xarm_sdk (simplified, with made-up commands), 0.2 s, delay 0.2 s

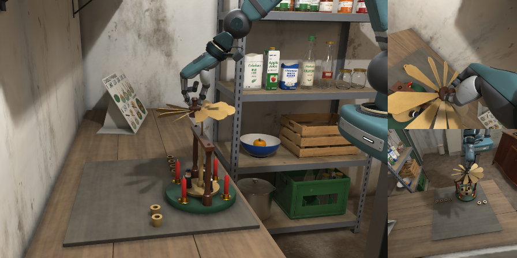R 549 -108 313, -4 -16 -99, 100 -1 -3, 3, tips 15 34 125, 16 61 126, 7 44 70. Camera 608 848 521, -6 -96 -29, -100 5 2
arm.set_servo_cartesian([549.3, -108.1, 313.1, -178.0, 9.1, 89.6])
arm.set_gripper_position(25)
arm.move_thumb(15.1, 34.5, 124.9)
arm.move_index(15.9, 61.0, 125.6)
arm.move_middle(6.6, 43.6, 69.7)

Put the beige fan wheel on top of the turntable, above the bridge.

arm.set_servo_cartesian([528.4, -109.3, 307.2, -179.9, 9.8, 89.2])
arm.set_gripper_position(0)
arm.move_thumb(15.4, 38.7, 123.9)
arm.move_index(16.4, 57.1, 124.6)
arm.move_middle(6.6, 43.5, 69.5)
